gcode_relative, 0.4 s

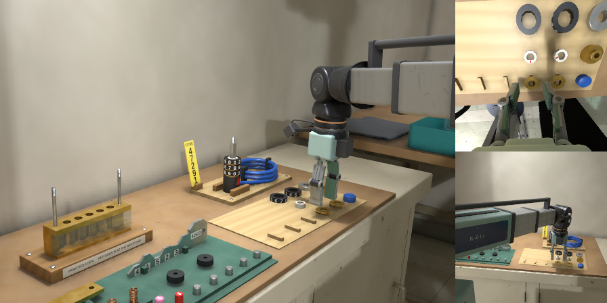R 619 -361 44, 0 0 -100, -5 -100 0, 45. Base. Camera 159 579 412, 58 -77 -27, -79 -61 4

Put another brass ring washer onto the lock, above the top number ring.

G91 G1 X-0.9 Y-0.5 Z-1.6 A0.1 B-0.1 C0.0 S45.0
